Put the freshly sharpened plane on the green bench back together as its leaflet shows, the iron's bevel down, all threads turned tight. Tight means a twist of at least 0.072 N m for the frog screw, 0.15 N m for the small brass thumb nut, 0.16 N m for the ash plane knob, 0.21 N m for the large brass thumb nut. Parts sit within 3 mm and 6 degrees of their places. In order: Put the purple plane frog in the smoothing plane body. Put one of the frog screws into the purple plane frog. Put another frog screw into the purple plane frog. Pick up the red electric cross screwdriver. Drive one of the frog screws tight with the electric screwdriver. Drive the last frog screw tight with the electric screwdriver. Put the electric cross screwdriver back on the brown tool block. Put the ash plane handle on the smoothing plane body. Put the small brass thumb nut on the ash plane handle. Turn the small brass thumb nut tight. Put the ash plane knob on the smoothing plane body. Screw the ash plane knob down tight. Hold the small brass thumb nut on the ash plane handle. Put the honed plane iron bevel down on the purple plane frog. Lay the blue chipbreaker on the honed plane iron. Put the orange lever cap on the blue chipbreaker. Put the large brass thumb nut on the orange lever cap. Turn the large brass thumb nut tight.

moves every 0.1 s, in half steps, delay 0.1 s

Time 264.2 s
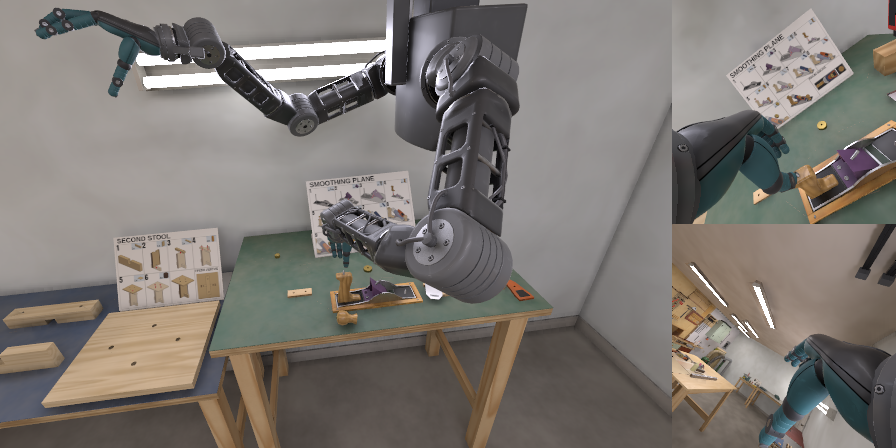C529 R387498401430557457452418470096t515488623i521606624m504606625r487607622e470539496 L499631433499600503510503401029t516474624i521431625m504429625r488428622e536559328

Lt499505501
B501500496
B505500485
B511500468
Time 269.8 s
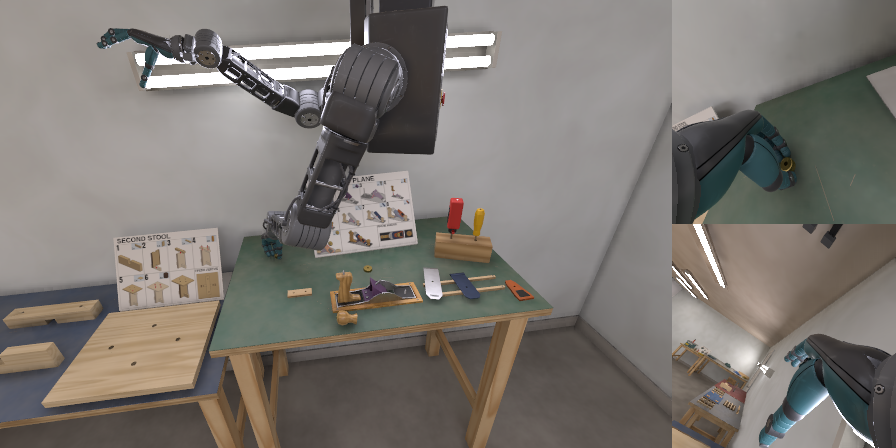C529 R360498474418557489444418492096t515488623i521606624m504606625r487607622e475539528 L432667500498600501558501418021t515473625i521436626m504437625r488436622e479586401

Lt500493500i500506500m500505500r500505500
Lt500498499i500500499m500505500r500505500
Lt500496499i500502499m500501500r500506500
Lt501488497i500507498m500501499r500505500
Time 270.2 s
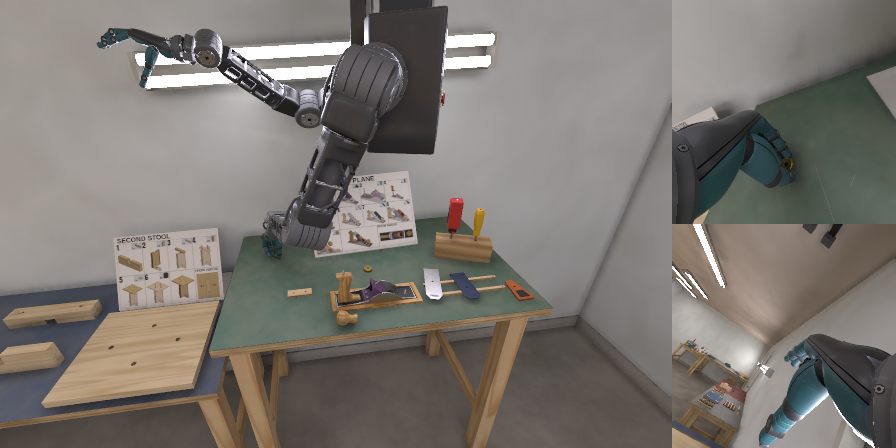C529 R360497474418557489444418492096t515488623i521606624m504606625r487607622e475539528 L432667500498600501558502418015t515471626i521439626m504442626r488443622e479586401

Lt501482495i500511497m500503498
Lt502478493i499513496m500505497
L500500500
L500494500i499513496
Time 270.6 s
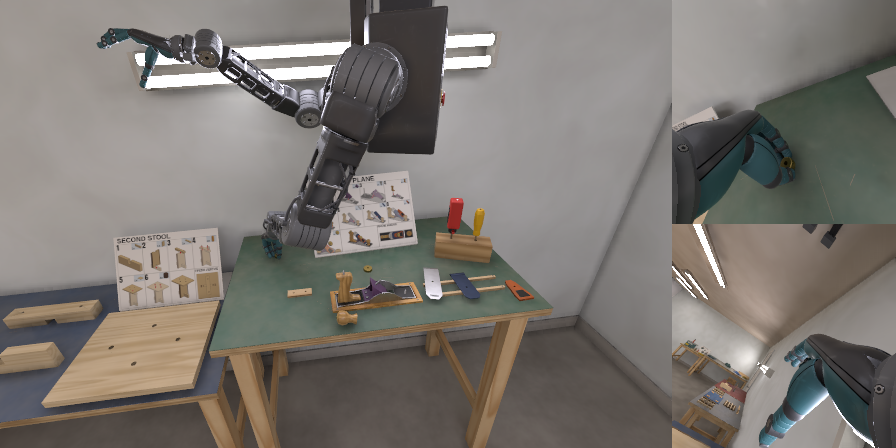C529 R360498474418557489444418492096t515488623i521606624m504606625r487607622e475539528 L433667500498600501558502418013t515469625i522440626m504442625r488447622e479586401

L501484502t502481494i499514495
L501462502
L500450500
L499460498
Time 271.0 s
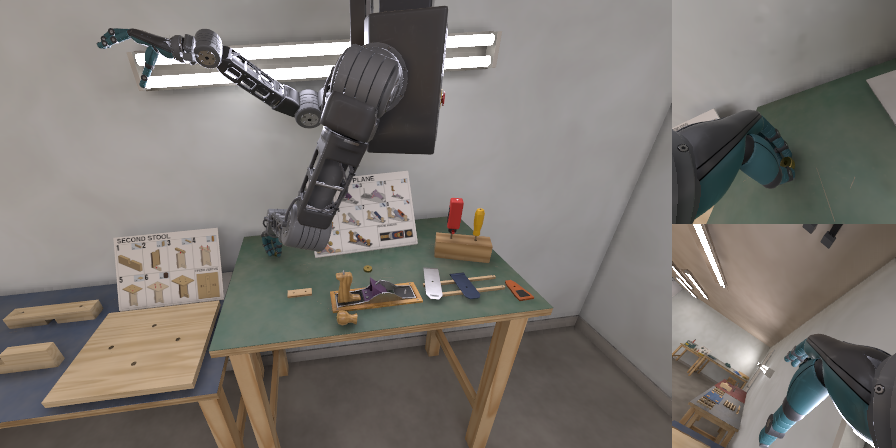C529 R360498474418557489444418492096t515488623i521606624m504606625r487607622e475539528 L433664501498600501558502418012t515468625i521440626m504442625r488447622e479586399

hold
hold
hold
L500500500500502500500
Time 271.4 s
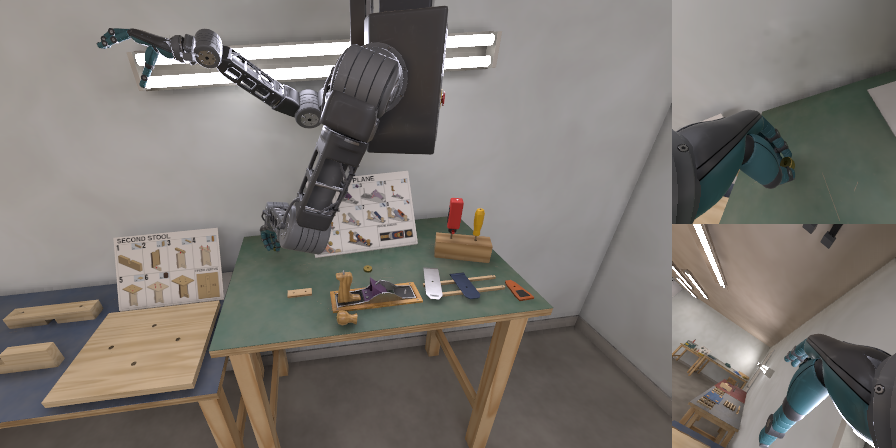C529 R360498474418557489444418492096t515488623i521606624m504606625r487607622e475539528 L433659500498600501558502418012t515468625i521440626m504442625r488447622e478586397

hold
L500500500
B497498503
B487494510
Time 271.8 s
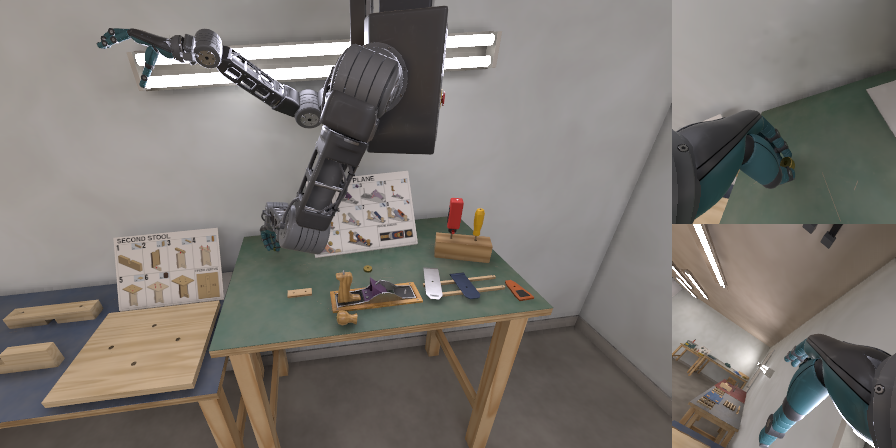C529 R360497474418557489444418492096t515488623i521606624m504606625r487607622e475539528 L433659500498600501557502418012t515468625i521440626m504442625r488447622e478586397

B473488520
B459482530
B448479538
B442478542
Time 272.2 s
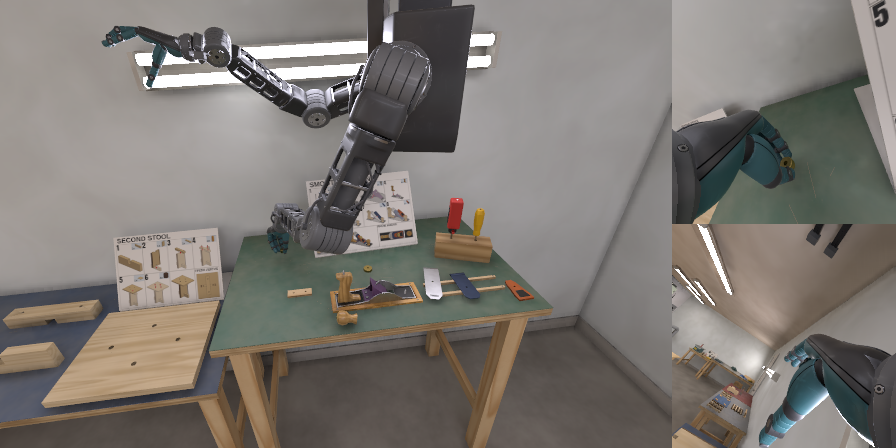C529 R372497464419557484444418489096t515488623i521606624m504606625r487607622e481539526 L442659495498600501562502422012t515468625i521440626m504442625r488447622e491586395

B441479543
B445482539
B454487533
B467491524
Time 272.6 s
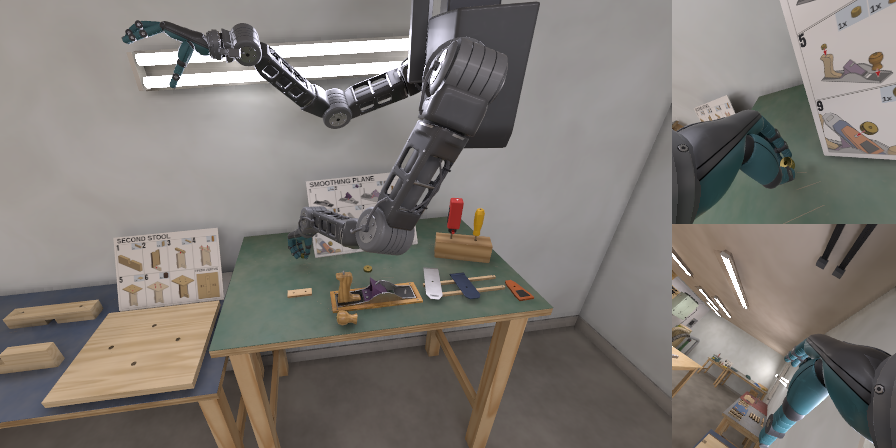C529 R396498446422557475446418483096t515488623i521606624m504606625r487607622e498539520 L463659485498600501571502429012t515468625i521440626m504442625r488447622e522586391

B482496513
hold
hold
hold
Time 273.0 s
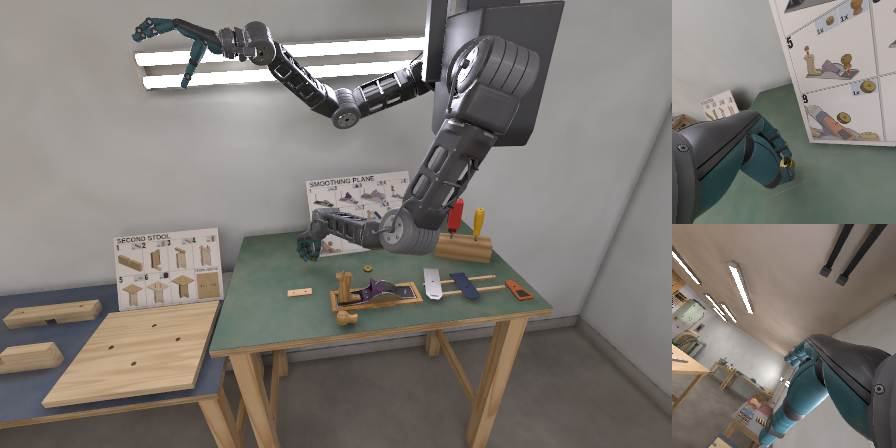C529 R403498440422557473446418481096t515488623i521606624m504606625r487607622e504539517 L469659481498600500573502432012t515468625i521440626m504442625r488447622e535586390

hold
hold
hold
L502498499500498500500
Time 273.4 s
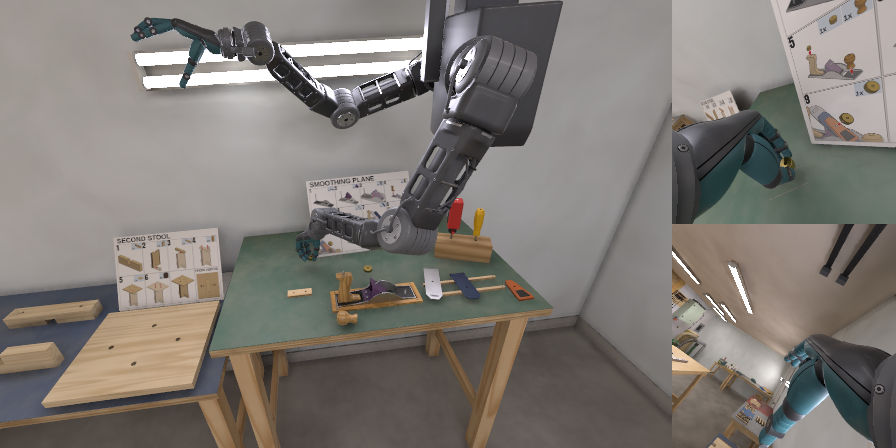C529 R403498441422557473446418481096t515488623i521606624m504606625r487607622e504539517 L468659481498600500573502432012t515468625i521440626m504442625r488447622e534586390

L512490483500486500500
L523482468500472500500
L529476458499464498500
L527474460499462498500
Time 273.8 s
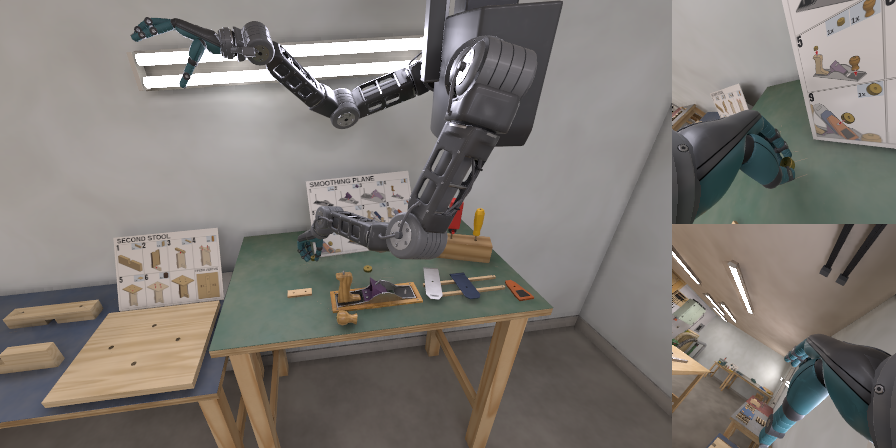C529 R403498441423557473446418481096t515488623i521606624m504606625r487607622e504539517 L471657477498600500581502441012t515468625i521440626m504442625r488447622e539588387

L527474460500462500500
L529476458498462501500
L529476458498462501500
L527474460499462498500
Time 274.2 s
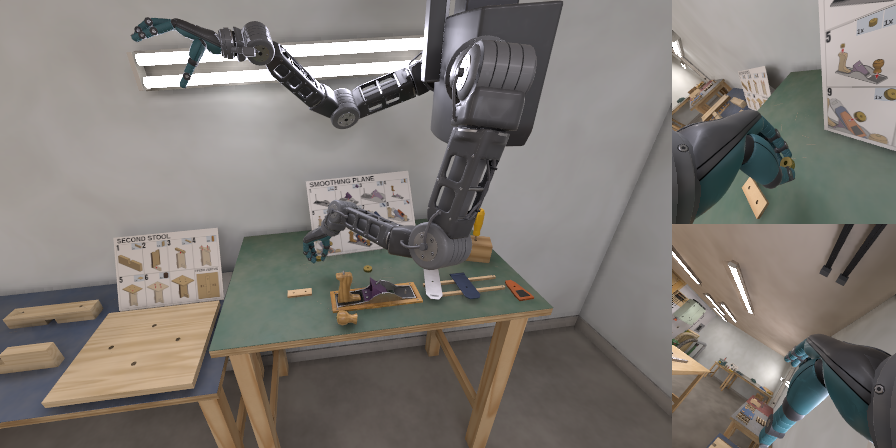C529 R403498441423557473446418481096t515488623i521606624m504606625r487607622e504539517 L477651469498600500594501465012t515468625i521440626m504442625r488447622e551591384

L529476458499462498500
L529476458499462498500
L528476461498462501500e540504497
L527474460498462501500
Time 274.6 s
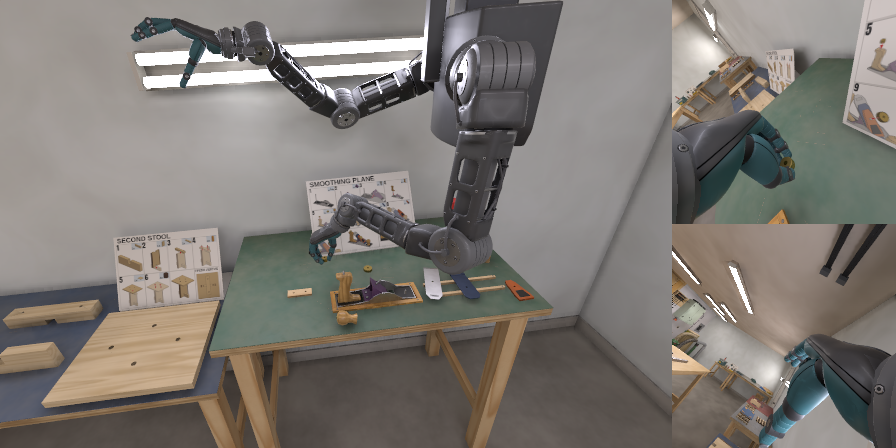C529 R403498441423557473446418481096t515488623i521606624m504606625r487607622e504539517 L483646460499600500600501492012t515468625i521440626m504442625r488447622e561592383

L527474460500462500500
L528476461499462498500
L528476461499462498500
L528476461499462498500e522498496
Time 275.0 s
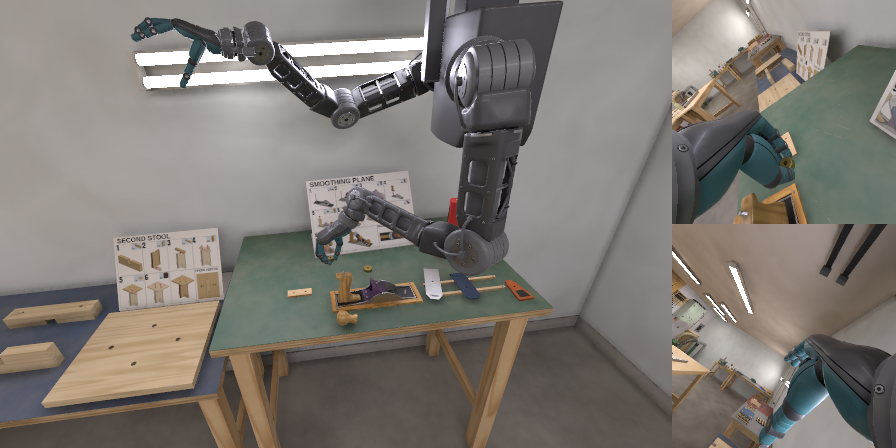C529 R403498441423557473446418481096t515488623i521606624m504606625r487607622e504539517 L488641452499600500598501518012t515468625i521440626m504442625r488447622e569593382

L527476457499462498500t503481494i499515494e509496486
L526474458498462501500e512498489
L527474460500462500500
L528476461499462498500
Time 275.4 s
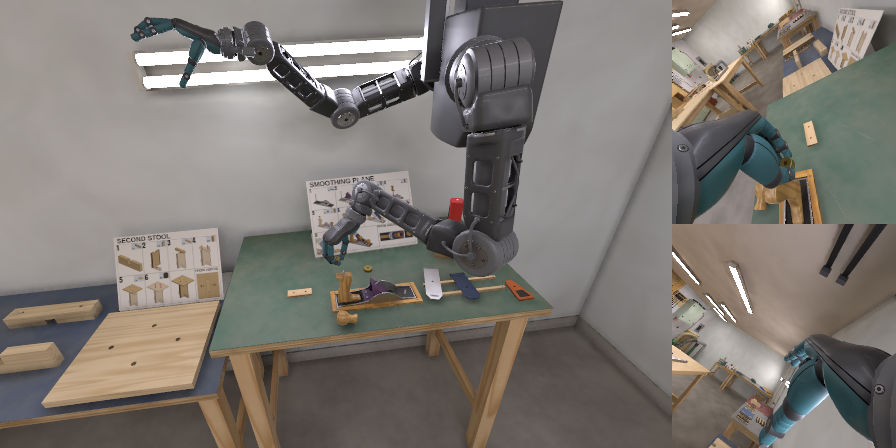C529 R403498441422557473446418481096t515488623i521606624m504606625r487607622e504539517 L494636443499600500590501544012t515468625i521440626m504442625r488447622e573592381

L527476460499462498500
L527480462499464498500
L523500468500470500500
L516520475500478500500
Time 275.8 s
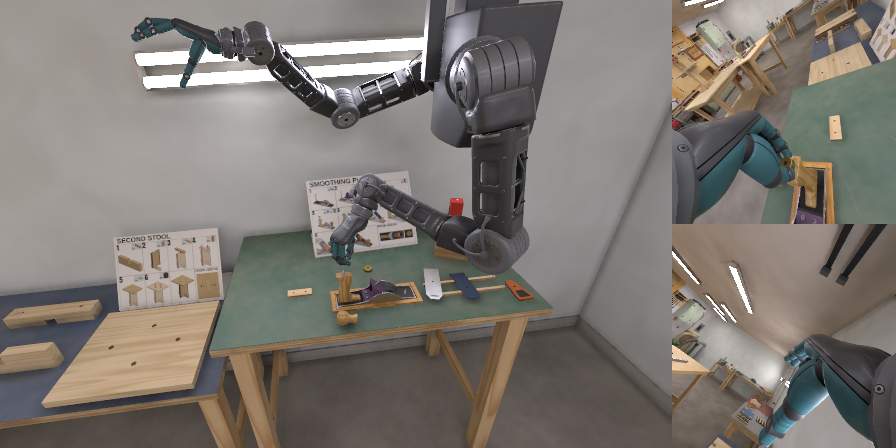C529 R403498441423557473446418481096t515488623i521606624m504606625r487607622e504539517 L500632435500600500575500566012t515468625i521440626m504442625r488447622e580592383

L509524486500486500500
L504516492497492500500
hold
hold
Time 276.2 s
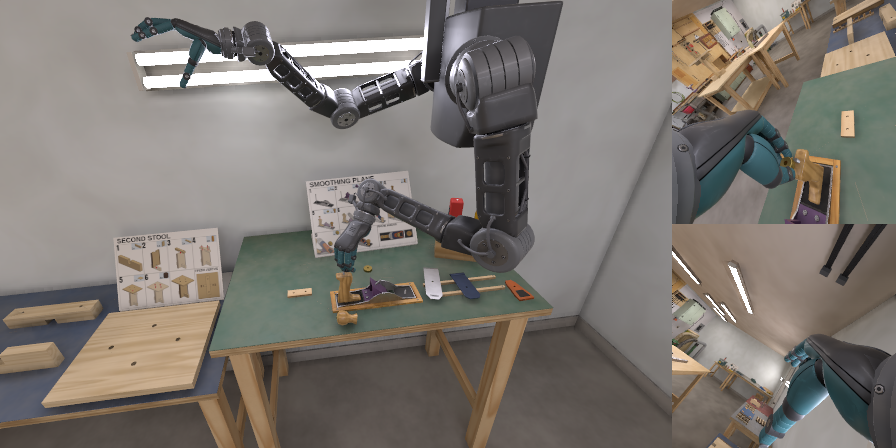C529 R403498441422557473446418481096t515488623i521606624m504606625r487607622e504539517 L501636432500600500569500572012t515468625i521440626m504442625r488447622e583592384

hold
L500500500
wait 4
L497500500
hold
hold
hold
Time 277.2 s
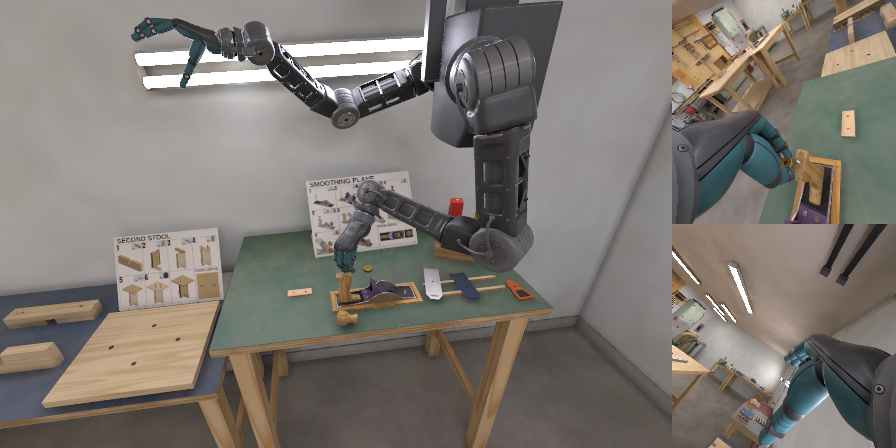C529 R403498441422557473446418481096t515488623i521606624m504606625r487607622e504539517 L501636432500600499569500572012t515468625i521440626m504442625r488447622e583592384

L494500502503500500500
L486500505504500502500
L482502506
L485502506502500503500
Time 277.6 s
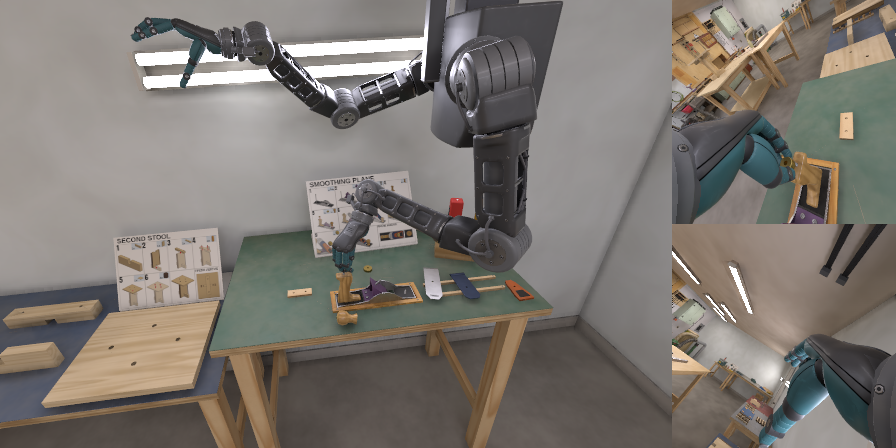C529 R403498441422557473446418481096t515488623i521606624m504606625r487607622e504539517 L499636433499600501569500572012t515468625i521440626m504442625r488447622e582592384

L490504503
L497504500
L499504498
L500504497
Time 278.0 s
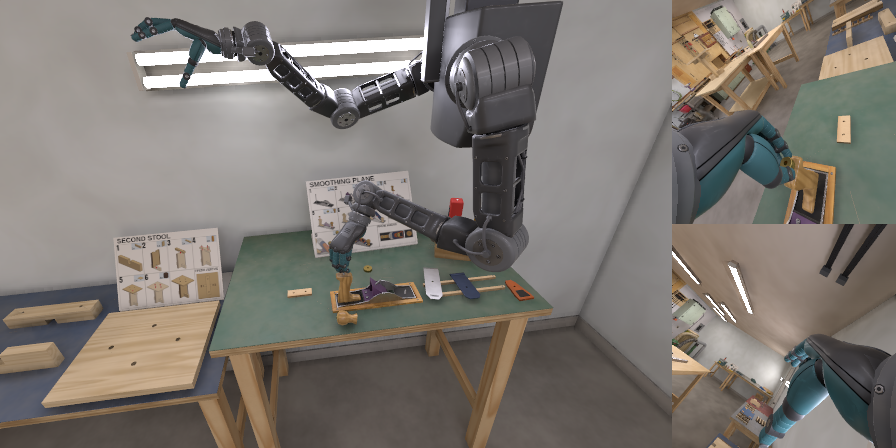C529 R403497441422557473446418481096t515488623i521606624m504606625r487607622e504539517 L498637433498600502569500572012t515468625i521440626m504442625r488447622e581592385

L499504496
L499504496
hold
L499504498
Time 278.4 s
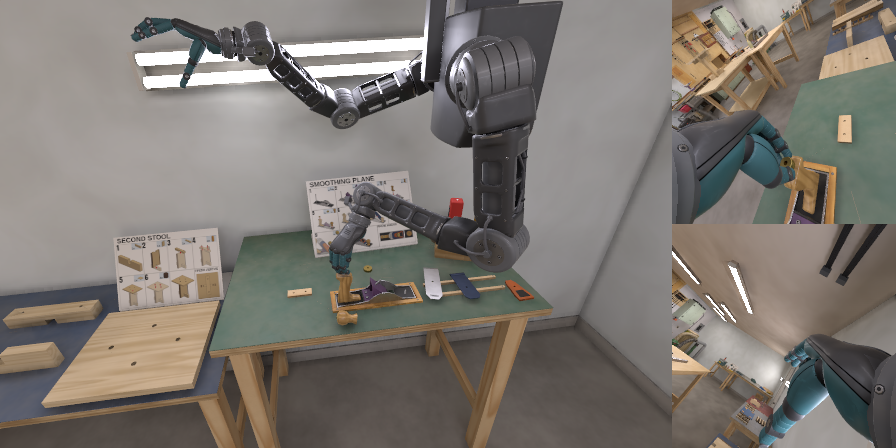C529 R403498441422557473446418481096t515488623i521606624m504606625r487607622e504539517 L497638433498600502569500572012t515468625i521440626m504442625r488447622e581592384

L500506500
L500506500
hold
L503506500
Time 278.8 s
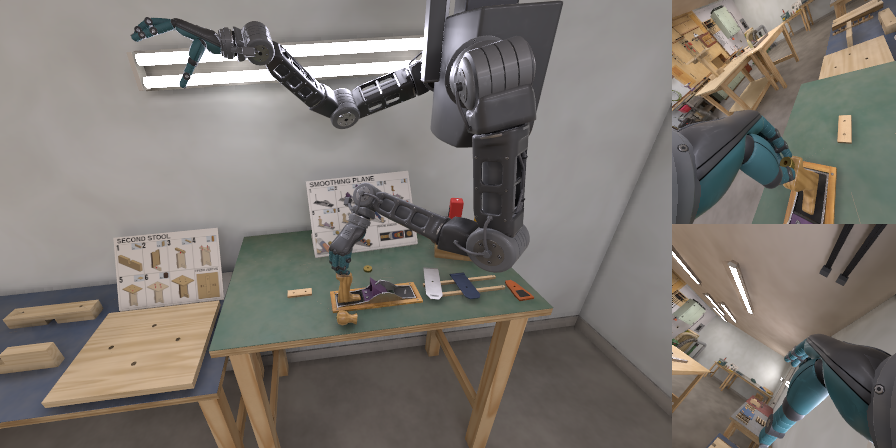C529 R403497441422557473446418481096t515488623i521606624m504606625r487607622e504539517 L497638433498600502569500572012t515468625i521440626m504442624r488447622e581592384

hold
hold
L502502499e495500494
L502498499
L501494502t501481494i499515495
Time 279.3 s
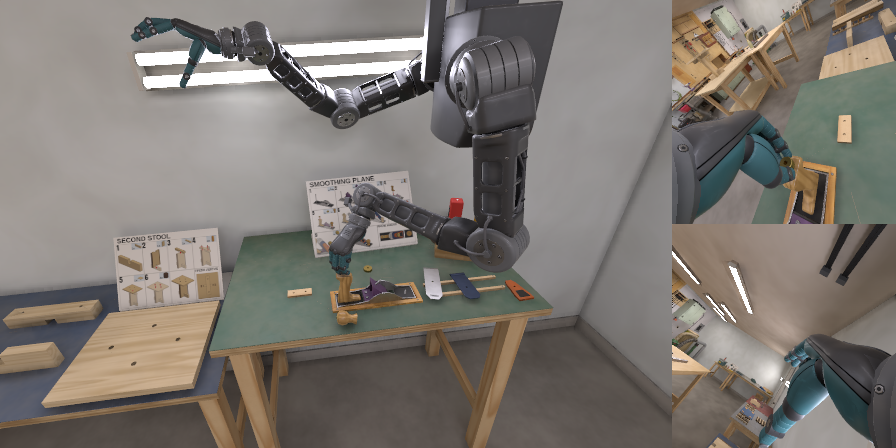C529 R403498441422557473446418481096t515488623i521606624m504606625r487607622e504539517 L497638433498600502569500572012t515468625i521440626m504442624r488447622e581592384

L502492503
L501490504
L501492504
L499496506
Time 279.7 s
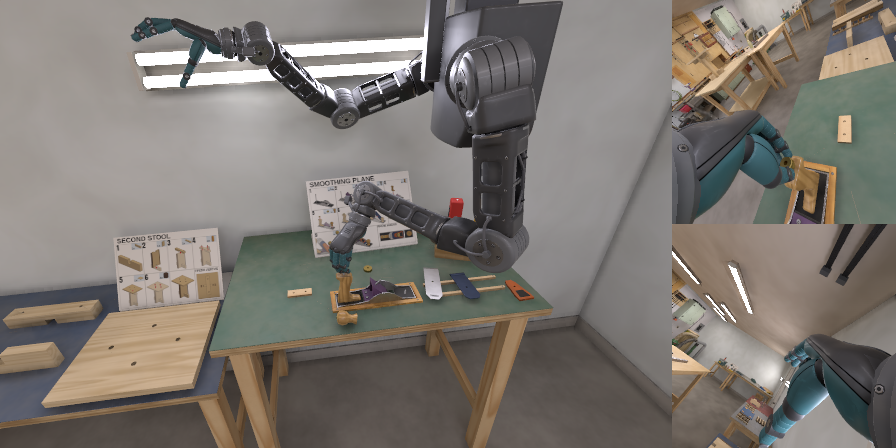C529 R403498441422557473446418481096t515488623i521606624m504606625r487607622e504539517 L498637433498600502569500572012t514468625i522440626m504442625r488447622e581592384

hold
hold
hold
Lt503481494
hold
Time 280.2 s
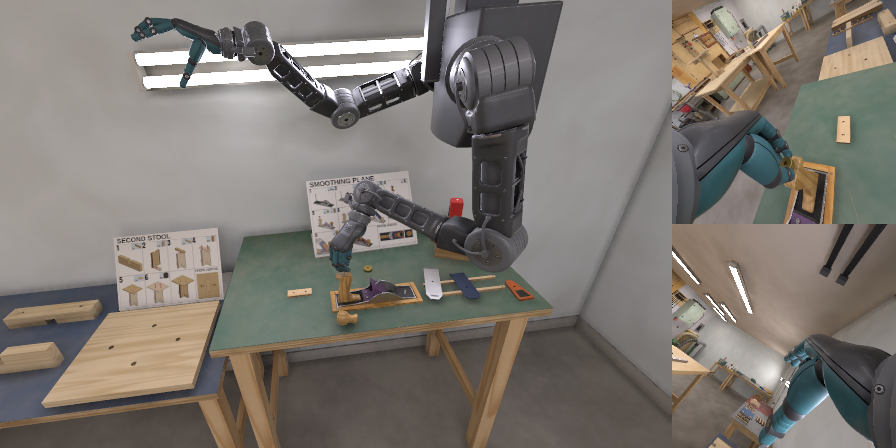C529 R403497441422557473446418481096t515488623i521606624m504606625r487607622e504539517 L497636434498600502569500572012t514468625i522440626m504442625r488447622e581592385

hold
L500502497
L500504497502500499500
L499504496
